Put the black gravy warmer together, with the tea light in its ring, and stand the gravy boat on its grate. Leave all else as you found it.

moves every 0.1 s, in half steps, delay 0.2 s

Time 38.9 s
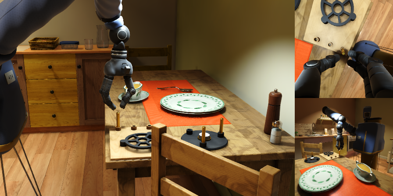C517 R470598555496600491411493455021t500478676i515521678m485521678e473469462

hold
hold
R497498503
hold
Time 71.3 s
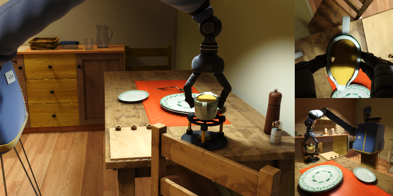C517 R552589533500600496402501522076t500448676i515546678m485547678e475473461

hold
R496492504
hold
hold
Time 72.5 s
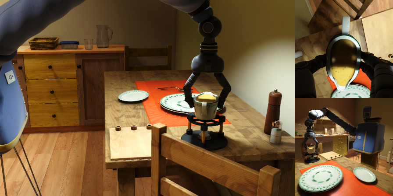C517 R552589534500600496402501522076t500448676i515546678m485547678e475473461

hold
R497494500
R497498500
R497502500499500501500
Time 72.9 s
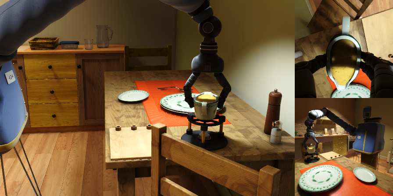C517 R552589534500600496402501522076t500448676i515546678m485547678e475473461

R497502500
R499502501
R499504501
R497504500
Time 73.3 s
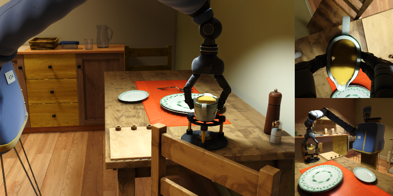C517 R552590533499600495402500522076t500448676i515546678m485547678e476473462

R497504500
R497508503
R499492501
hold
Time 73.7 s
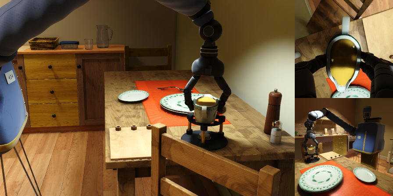C517 R552592533499600496402500522076t500448676i515546678m485547678e477475461

hold
hold
hold
hold
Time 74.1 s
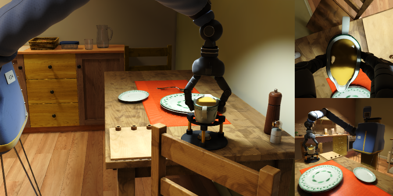C517 R552592533498600496402499522076t500448676i515546678m485547678e477474461

hold
R497496503499500499500
R497502503t500517498i500485498m500485498
Rt500506500i500495500m500495500
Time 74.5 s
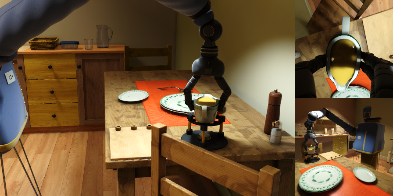C517 R552592533499600496402500522076t500448676i515546678m485547678e477474461

Rt500499500i500501500m500501500
Rt500498500i500502500m500502500
Rt500498500i500504500m500503500
Rt500497500i500504500m500504500
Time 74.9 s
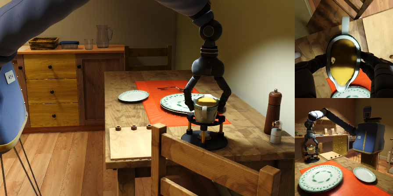C517 R552592533499600496402500522079t500446676i515547678m485548678e477475461

Rt500488500i500514500m500513500
Rt500484500i500516500m500515500
Rt500490500
Rt500497500m500506500
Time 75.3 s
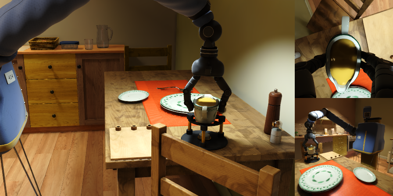C517 R552592534499600495402500522095t500438676i515556678m485557678e477475462

hold
Rt500501500
Rt500501500
hold
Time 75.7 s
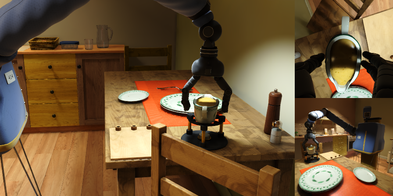C517 R552592534499600495402500522110t500432676i515565678m485565678e477475462

R497494500
R497482500
R496466502
R497448503
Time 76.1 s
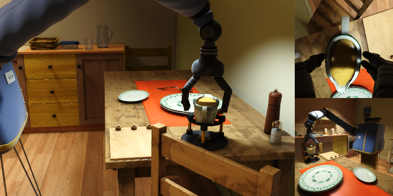C517 R552592533499600495402500522110t500433676i515565678m485565678e477475461

R497436503
R497424503e481468510
R494424500501500499500e478466504
R477436496
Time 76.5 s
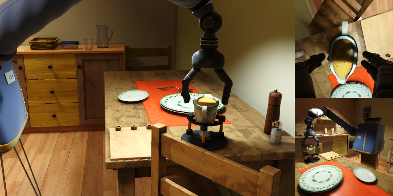C517 R552581533499600495402500522110t500433676i515565678m485565678e473468462

R460456488503500500500
R435474479503500500500
R418486475503500500500
R412490475503500500500e463496427
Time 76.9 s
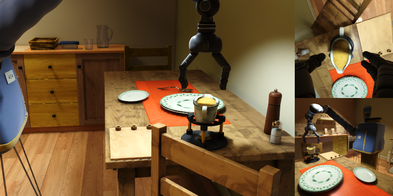C517 R548571532500600497402501522110t500433676i515565678m485565678e468464459

R418494477503500500500e465498434
R438494485
R460496491
R480496495
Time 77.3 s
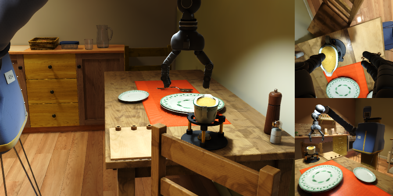C517 R529569526502600499402502522110t500433676i515565678m485565678e459462441

R493498499500500500500
hold
hold
R496498502
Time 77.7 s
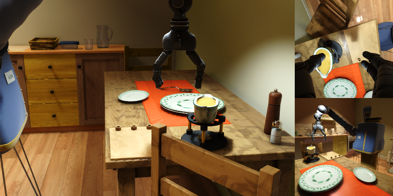C517 R526568525502600499403502522110t500433676i515565678m485565678e458462439

hold
hold
hold
hold
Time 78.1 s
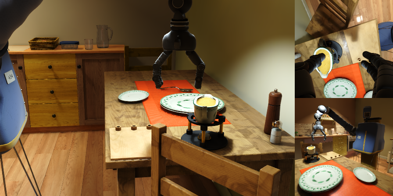C517 R526569525502600499403502522110t500433676i515565678m485565678e458462439

hold
hold
hold
hold
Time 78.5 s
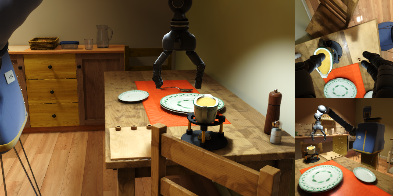C517 R526569525502600499403502522110t500433676i515565678m485565678e458462439

hold
hold
hold
hold
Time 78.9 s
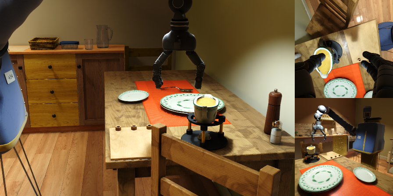C517 R526569525502600499403502522110t500433676i515565678m485565678e458462439

hold
hold
hold
hold
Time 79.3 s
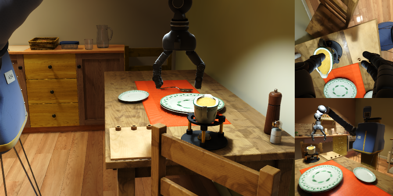C517 R526569525502600499403502522110t500433676i515565678m485565678e458462439

done
